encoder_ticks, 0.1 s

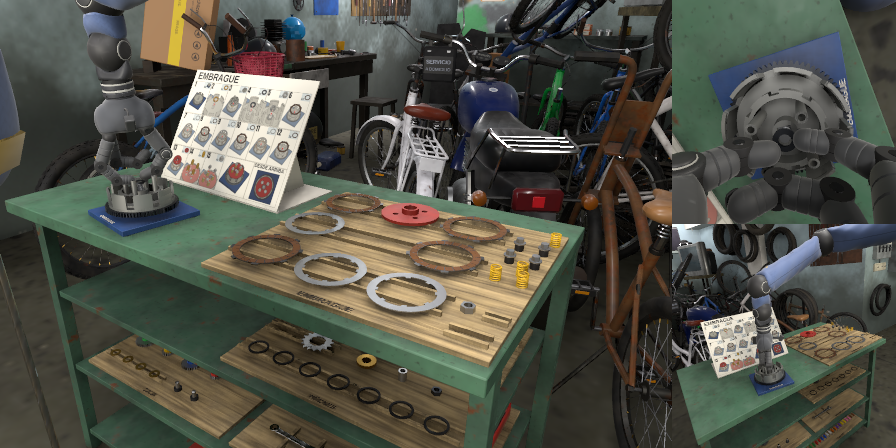R joints 89 3 -111 86 -70 -5 44, 751 160 77, 10 -2 -100, -63 77 -7, 0, tips 0 -15 159, 15 17 159, -15 -25 119. Torso joints 782. Base. Camera -171 -511 403, 90 24 -37, 25 -97 0
3063,2078,791,3021,1255,1989,2548,0,0,-15,159,15,17,159,-15,-25,119,782,0,0,2048

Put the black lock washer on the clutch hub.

3056,2077,787,3016,1260,1984,2545,0,0,-12,158,15,14,158,-15,-25,119,782,0,0,2048
